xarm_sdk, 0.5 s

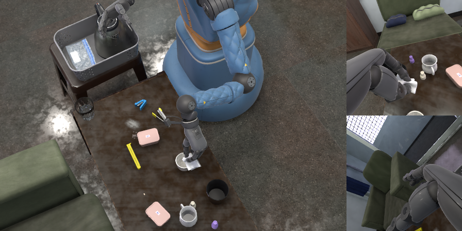R 516 74 399, 29 96 -4, 93 -29 -21, 96, tips 17 -13 122, 29 106 124, 6 107 125, -18 107 121. L 476 645 206, 34 7 -94, 28 -96 3, 0, tips 17 -38 122, 24 -54 124, 6 -45 66, -13 -42 58. Camera 806 1321 1833, -19 -46 -87, -90 44 -4
right.set_servo_cartesian([515.6, 74.0, 398.6, -99.6, -77.5, -7.5])
right.set_gripper_position(850)
right.move_thumb(16.8, -12.7, 121.9)
right.move_index(29.1, 105.9, 123.5)
right.move_middle(5.6, 107.0, 124.6)
right.move_ring(-18.0, 106.8, 121.1)
left.set_servo_cartesian([475.6, 645.0, 206.3, 178.3, -20.2, 16.9])
left.set_gripper_position(0)
left.move_thumb(16.8, -38.5, 122.4)
left.move_index(24.1, -53.7, 123.7)
left.move_middle(5.6, -44.6, 65.7)
left.move_ring(-13.4, -41.6, 58.0)

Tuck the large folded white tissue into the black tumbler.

right.set_servo_cartesian([515.5, 73.9, 398.7, -99.2, -77.6, -7.9])
left.set_servo_cartesian([432.5, 730.2, 181.2, 179.7, -18.2, 20.1])
left.set_gripper_position(3)
left.move_thumb(17.9, -46.7, 120.5)
left.move_index(23.1, -46.8, 120.9)
left.move_middle(5.6, -44.6, 63.6)
left.move_ring(-13.4, -42.6, 57.0)
